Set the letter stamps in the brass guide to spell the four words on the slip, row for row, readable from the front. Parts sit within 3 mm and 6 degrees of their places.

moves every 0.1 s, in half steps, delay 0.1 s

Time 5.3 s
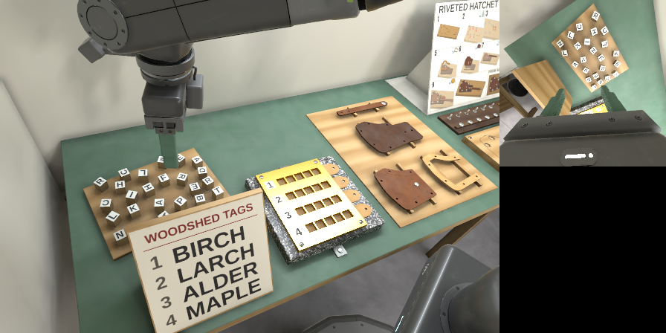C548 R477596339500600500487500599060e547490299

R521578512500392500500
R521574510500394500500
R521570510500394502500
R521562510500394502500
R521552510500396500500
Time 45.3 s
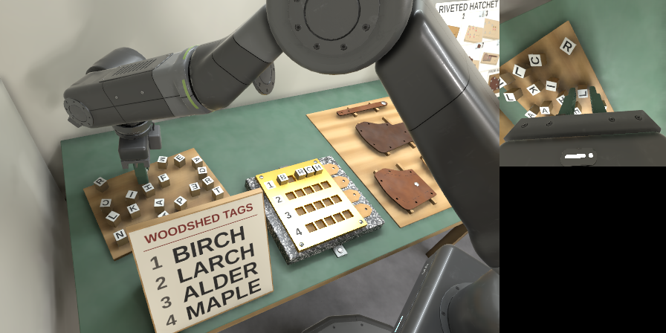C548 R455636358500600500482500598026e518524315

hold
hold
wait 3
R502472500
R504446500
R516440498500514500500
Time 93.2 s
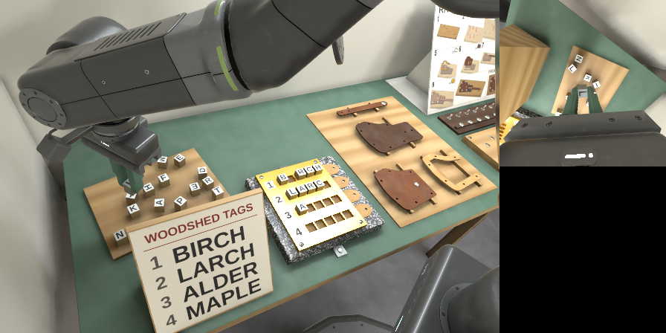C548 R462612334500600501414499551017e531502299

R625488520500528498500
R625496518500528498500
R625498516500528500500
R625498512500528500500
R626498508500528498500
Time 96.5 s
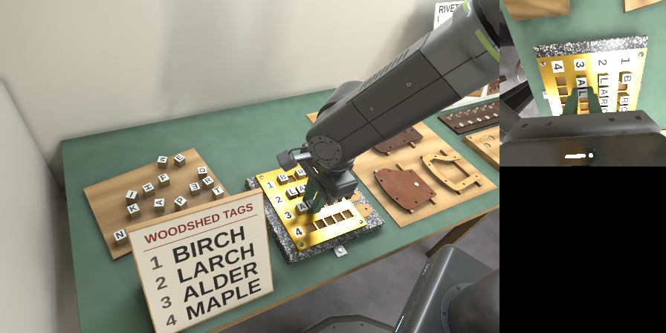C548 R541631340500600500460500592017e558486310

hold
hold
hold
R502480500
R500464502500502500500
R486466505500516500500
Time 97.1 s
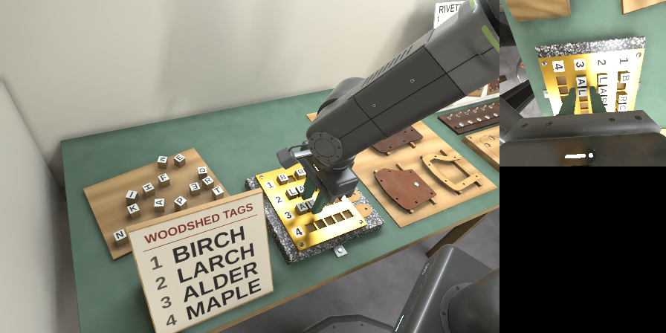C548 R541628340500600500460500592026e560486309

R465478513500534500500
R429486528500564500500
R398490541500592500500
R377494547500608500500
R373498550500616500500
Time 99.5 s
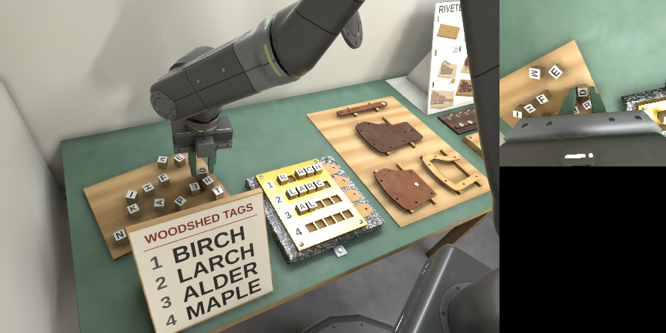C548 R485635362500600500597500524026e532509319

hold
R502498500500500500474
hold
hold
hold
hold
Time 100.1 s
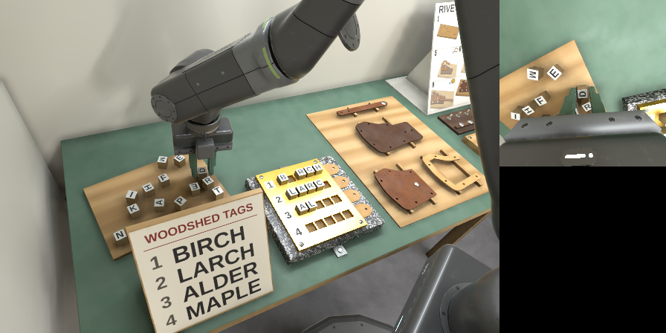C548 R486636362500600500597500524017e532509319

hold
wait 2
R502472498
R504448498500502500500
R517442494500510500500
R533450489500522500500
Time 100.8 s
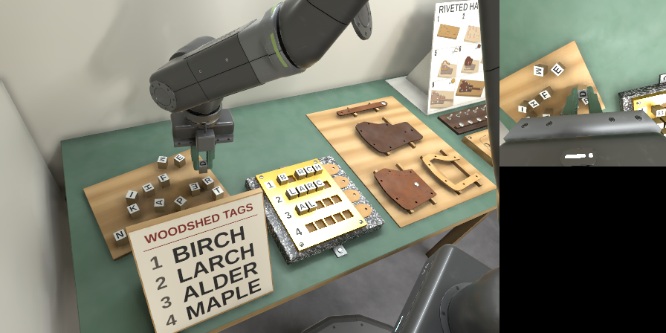C548 R486629362500600500598500522017e534506318

R564460480500542500500
R591472470500560500500
R608482466500568500500
R612492464500572500500
R612498462500574500500
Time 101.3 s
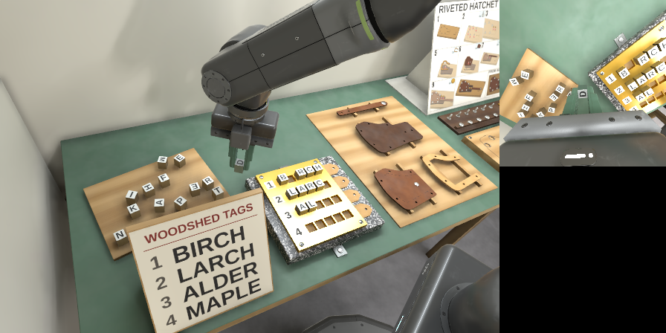C548 R508621355500600500596500473017e548493312

R612498462500574498500
R612500462500574498500
R610506464500572500500
R597510469500564500500
R579510473500550500500
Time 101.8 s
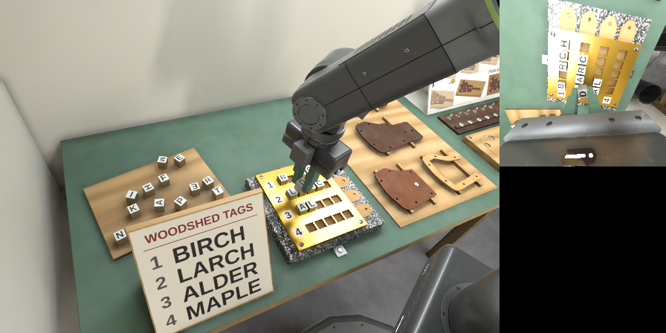C548 R538622345500600500557500418017e563484307

R546508484500530500500
R519506494500512498500
R504504498498504498500
hold
hold
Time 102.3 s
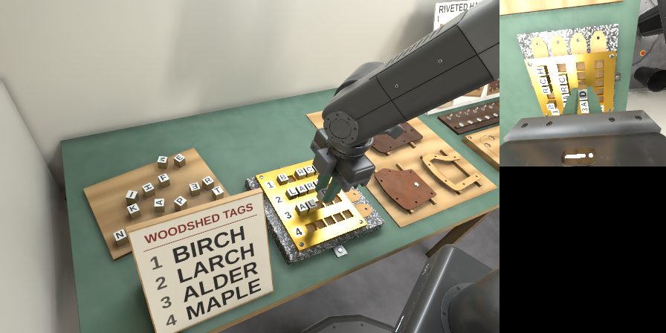C548 R546624342500600499539499408017e567482307

hold
R500512500
R500524500
R502526498
R502520498
R500514500
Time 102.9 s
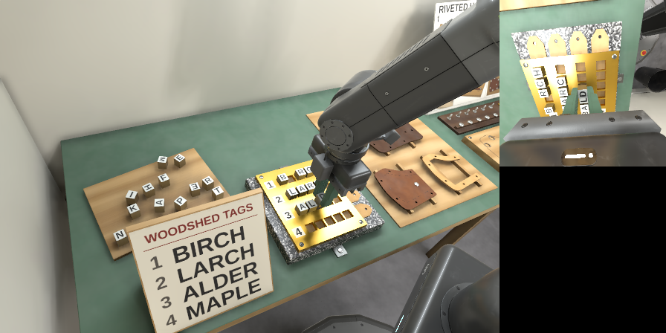C548 R546628342500600499540499408017e563484310

R500510500
R502506498
hold
hold
R502500498500500500510
R500500498500500500509
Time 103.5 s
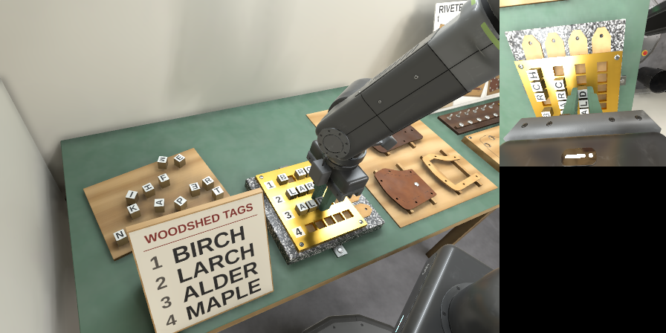C548 R546631342500600499540499408017e561486312

hold
hold
R502498500
R502498500
hold
hold
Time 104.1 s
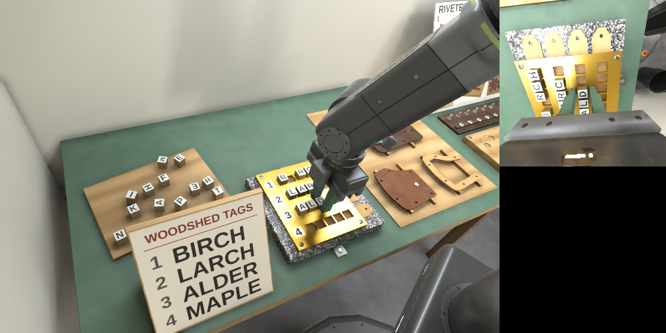C548 R546631342500600499540499408026e561486312

R500482498
R498464500
R487466505
R469478511
R438486520500498500500
R409490528
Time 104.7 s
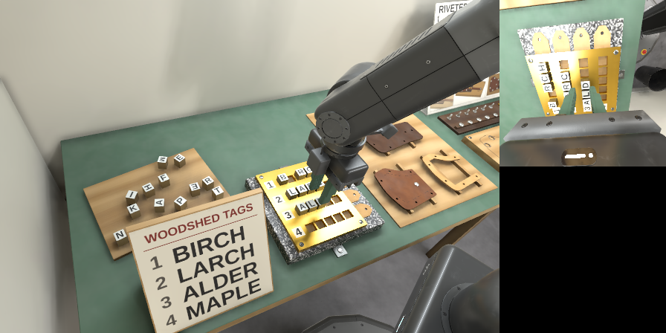C548 R543624344500600499540499408026e565483308

R391494526
R385496523
R384498517
R384500513
R385506507500498502500
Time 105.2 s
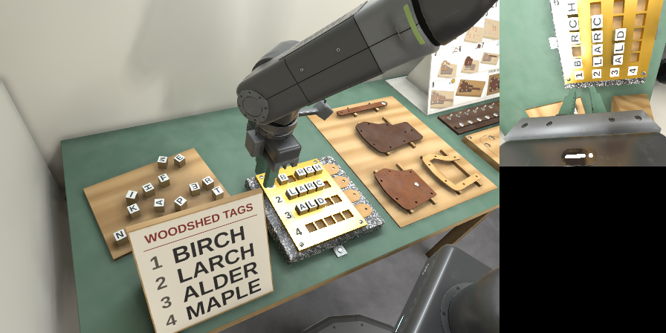C548 R514623350501600499540499409026e552490310

R387514503
R400522499
R420526495
R454524496
R482518498
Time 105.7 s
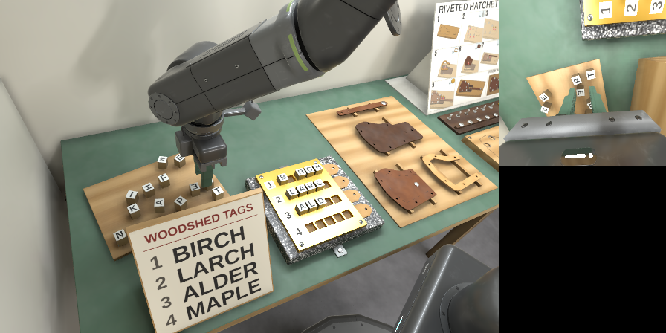C548 R485628351501600499541499409026e535502311

R498508500
hold
hold
R504512500
R504524500502498500500
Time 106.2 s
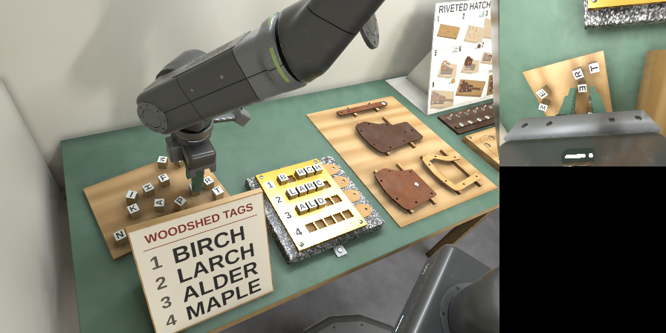C548 R482630351500600499541499409026e533504311

R502526500
R502518498500500500500
R502510498
hold
R502498500
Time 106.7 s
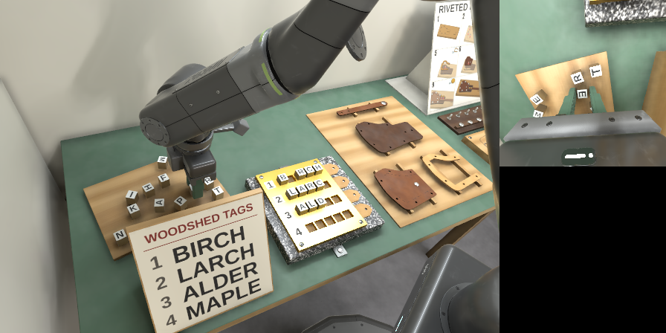C548 R483636351500600500542500409026e530507312

R502498500500500500474
R502498500
hold
hold
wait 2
R502472500
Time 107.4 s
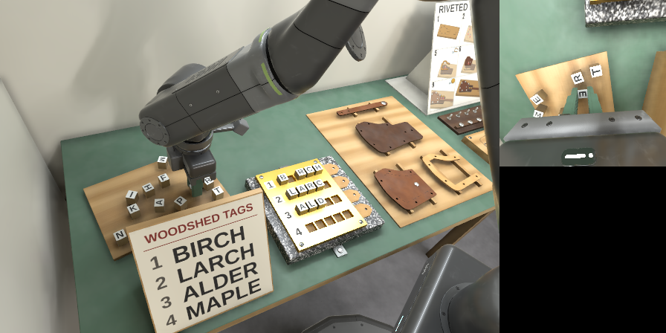C548 R483636351500600500542500409017e530507312

R504446500500498500500
R512440499500486502500
R524450496500470500500
R547462496500444500500
R565472494500418500500
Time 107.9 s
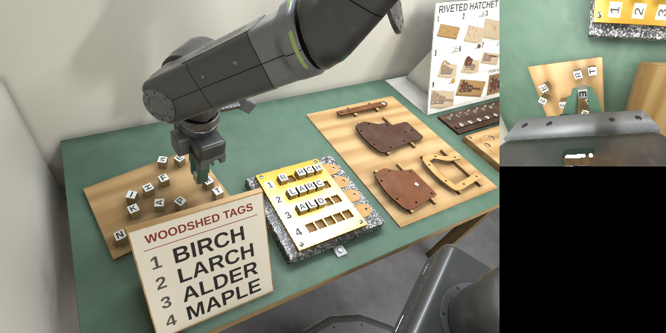C548 R486624350500600500557500418017e537500310

R577484493500404500500
R579492491500398500500
R579498493500396498500
R579498493500396498500
R579498491500396500500
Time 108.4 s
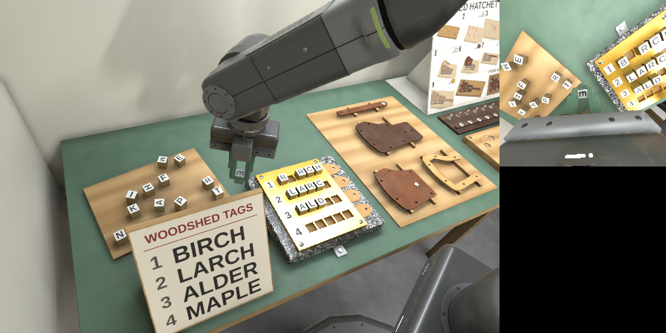C548 R507621349500600500600500496017e549491308

R581498492500396500500
R581500492500396500500
R579500493500396498500
R579498493502396498500
R579498493502396500500
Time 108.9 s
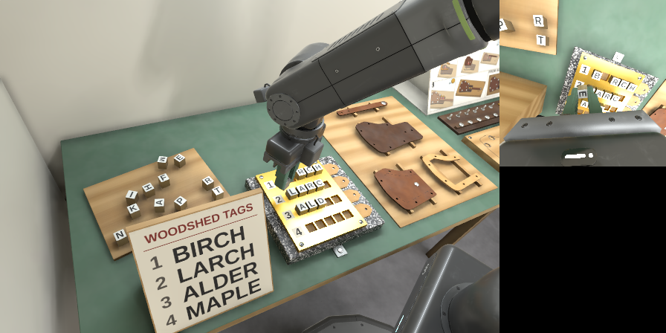C548 R528621347500600500559500581017e559485308

R581502492500396500500
R577506491500400498500
R567508492500412498500
R555510495500428500500
R532508497500456500500
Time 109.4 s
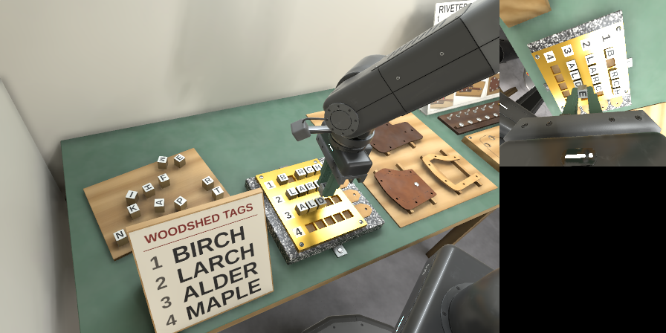C548 R548623345500600500474500596017e568482308

R514506499500480500500
R504504498
hold
hold
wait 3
R498500498
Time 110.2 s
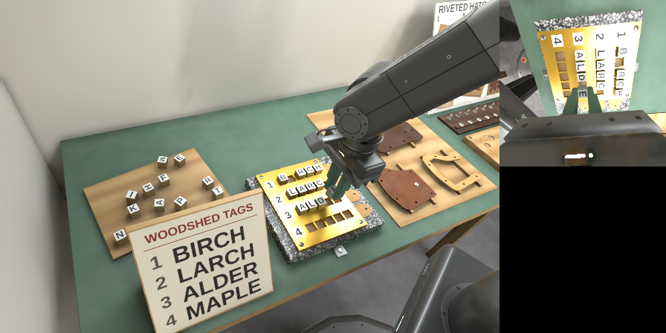C548 R551624345500600500460500592017e569482309

hold
hold
R502498500
hold
R502506500
R500518498
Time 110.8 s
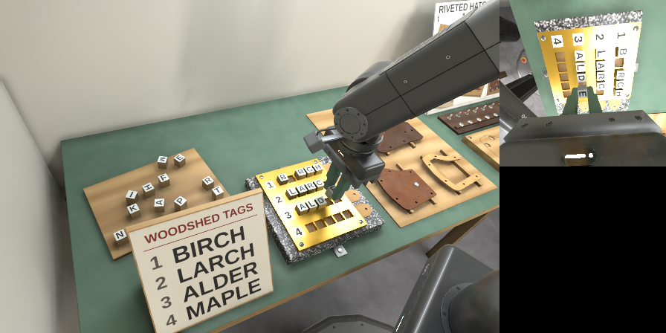C548 R551624345500600500460500592017e569482309

R500524498
R502522500
R502518500
R500514498
R500510500
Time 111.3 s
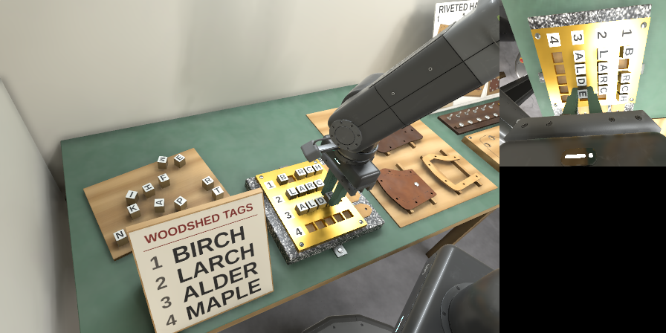C548 R551629345500600500460500592017e564485313

R502504500
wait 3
R500500498500500500510
R500500498500500500509
hold
hold
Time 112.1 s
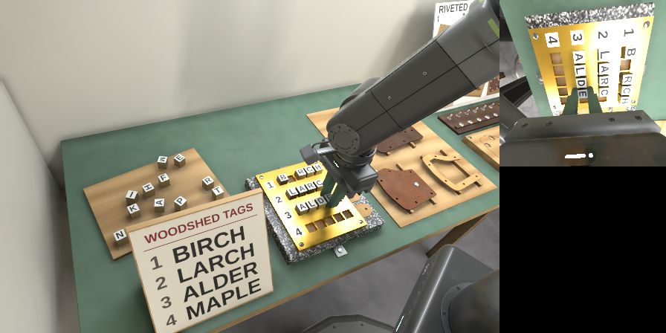C548 R551631345500600500460500592017e563486314

hold
hold
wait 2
R502480500
R498462500
R486464503502494500500
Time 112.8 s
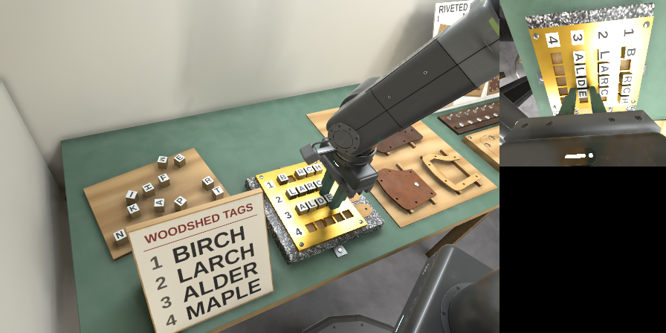C548 R551629345500600500460500592026e564485313

R465478509500484500500
R428486515500468500500
R396490520500454500500
R378494519500446500500
R372498512500444500500
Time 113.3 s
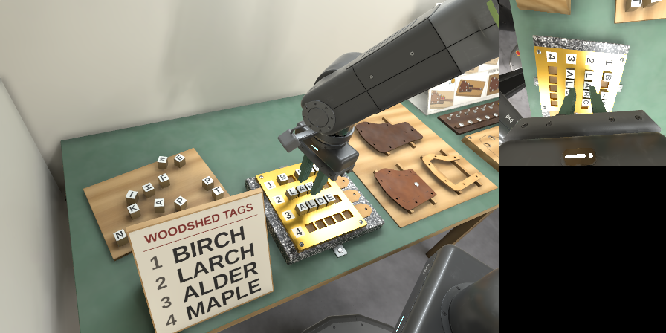C548 R536623348500600500440500580026e562485309

R369500504500444500500
R370498498500444502500
R370498490500444502500
R371500482500444502500
R372506472500444502500
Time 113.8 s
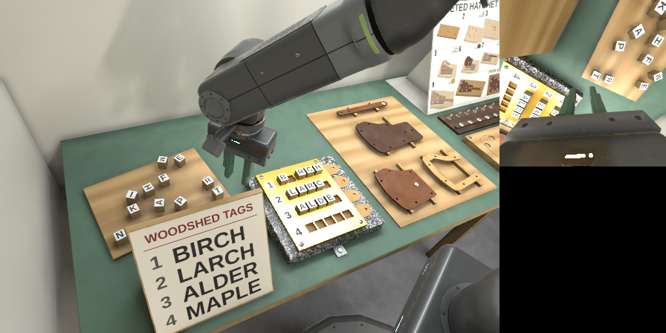C548 R500623349500600500408500538026e545494309

R379514467500446502500
R395522466500452502500
R416526470500462502500
R452524481500478502500
R483518492500492502500
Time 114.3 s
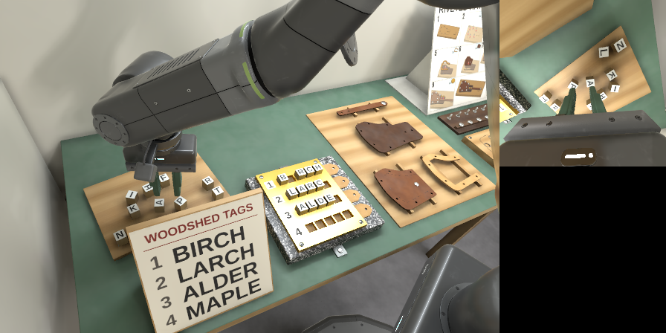C548 R469628341500600500400500492026e528507305

R498508498
hold
R504498500500500500500
hold
R502500502
R502512502
R502524500
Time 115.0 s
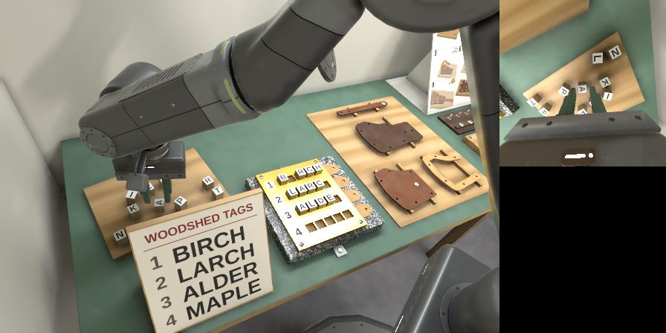C548 R466631340500600500401500488026e525509305

R504524500
R504518500
hold
hold
R502498498500500500474
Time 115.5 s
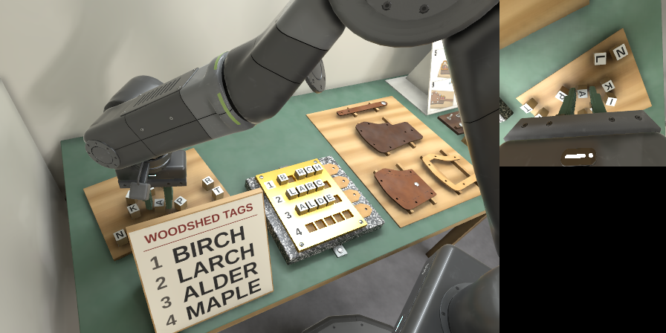C548 R467636340500600500401500488026e523512305

hold
hold
hold
hold
hold
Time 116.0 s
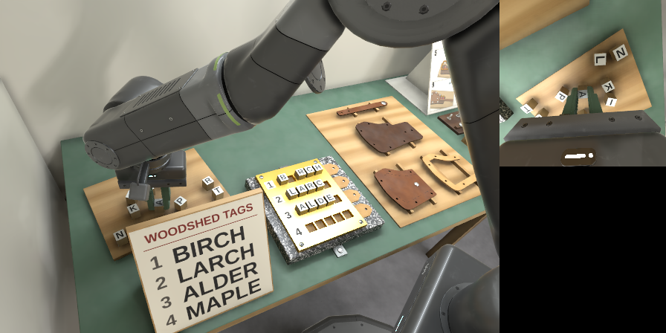C548 R467636340500600500401500488017e523512305

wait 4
R504498502
hold
hold
hold
R502470498
R504442498
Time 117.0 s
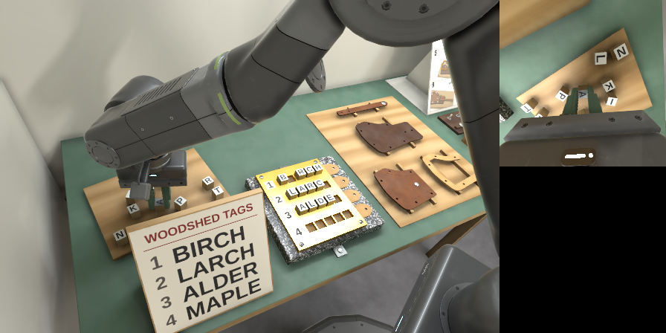C548 R467636340500600500401500488017e523512306

R518416500500508502500
R538404504500516500500
R572410505500530500500
R600430503500546500500
R616454501500554500500
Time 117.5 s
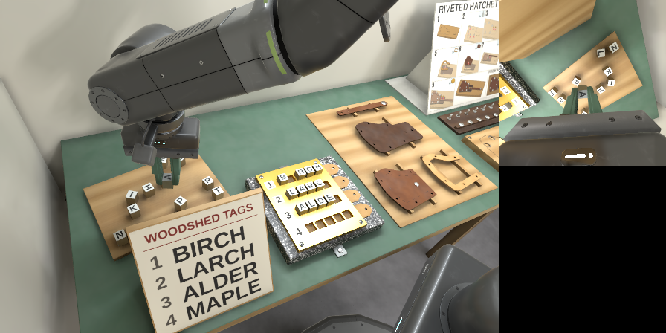C548 R475615340499600500400499501017e537498303

R623474497500556498500
R623490493500556498500
R622498487500556498500
R622500483500556500500
R622500481500556500500
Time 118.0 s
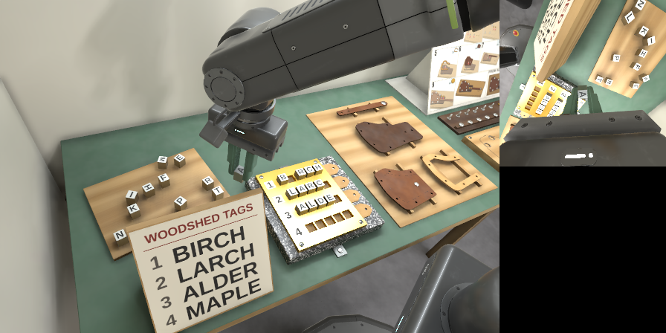C548 R507609339500600501414499551017e559484299

R621514477498556500500
R617530475498554498500
R601548475500548498500
R580560477500538498500
R547554486500522500500
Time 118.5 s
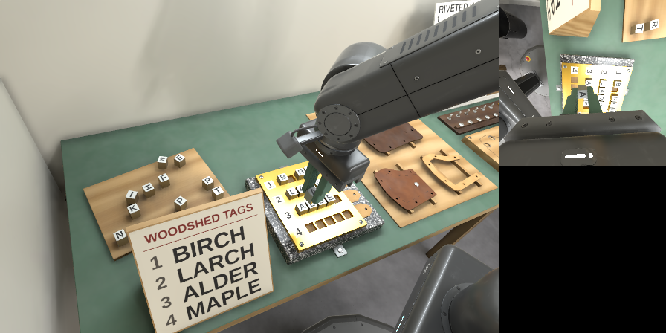C548 R539615333500600500450500587017e572478297

R521538494500510500500
R506520499
hold
hold
hold
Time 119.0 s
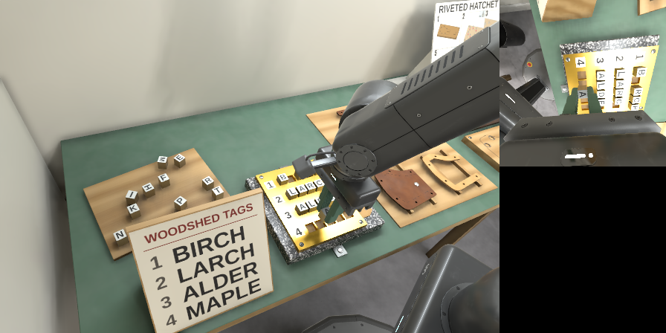C548 R545624331500600500460500592017e567481301

hold
hold
R498500498
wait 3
R502512500
R500524500
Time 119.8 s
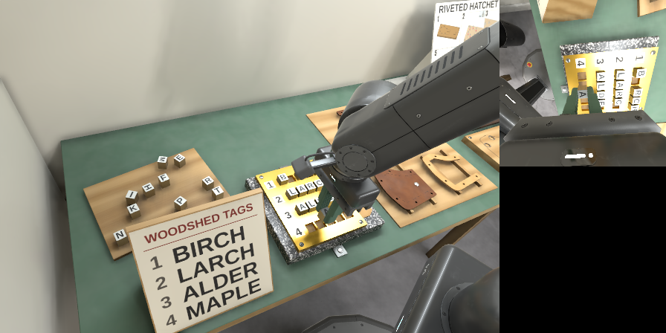C548 R545624331500600500460500592017e567481301

R500526500
R500520500
R502514500
R502512500
hold
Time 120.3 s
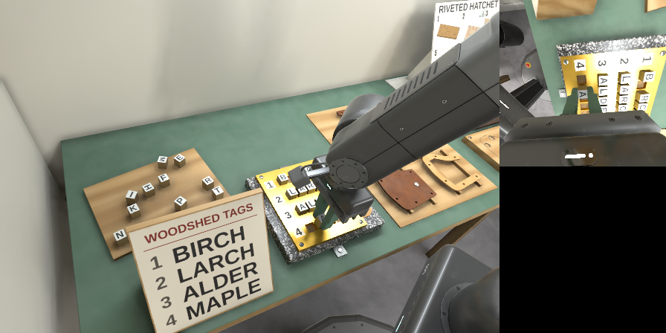C548 R545630331500600500460500592017e560484304

hold
hold
hold
R500500498500500500510
R500500498500500500506
hold
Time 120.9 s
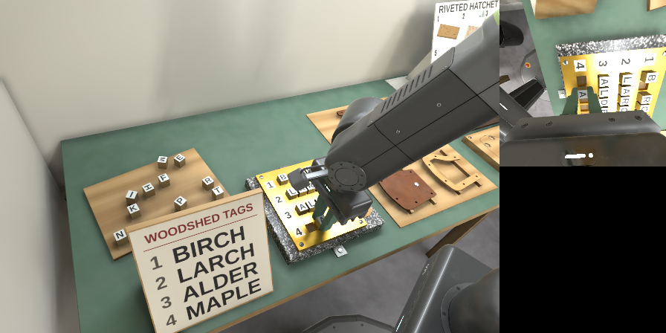C548 R545631331500600500460500592020e559485305

hold
R502498500
hold
hold
hold
R500480500
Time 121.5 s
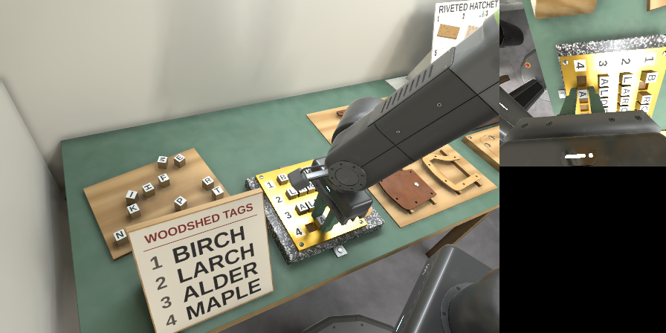C548 R545631331500600500460500592023e559485305

R498458500
R488434503500502500500
R469422509500506500500
R436430518500512500500
R405450525500518500500
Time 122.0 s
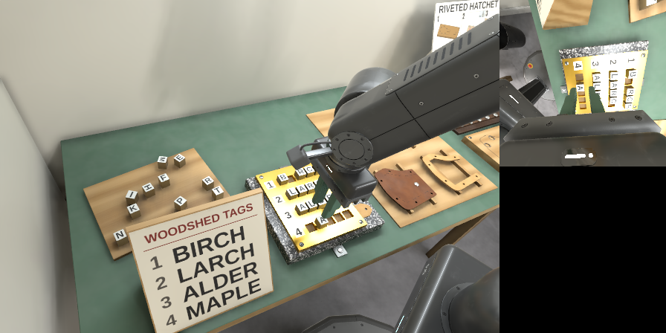C548 R541618332500600500462500592023e571479298

R387472528500520500500
R381488527500520500500
R379496525500520500500
R380500521500520500500
R380500517500520502500
